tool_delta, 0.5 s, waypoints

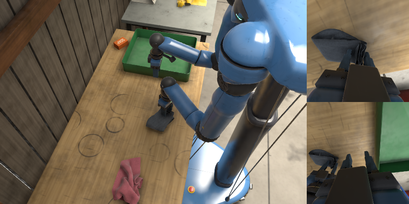R 14 1073 994, 0 100 0, 21 0 98, 41. L 68 1181 807, 0 100 0, 68 0 73, 40. Base. Camera 1222, 0 81 59, 100 0 0

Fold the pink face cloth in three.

R500500500 L503498453500500500500 B500500500
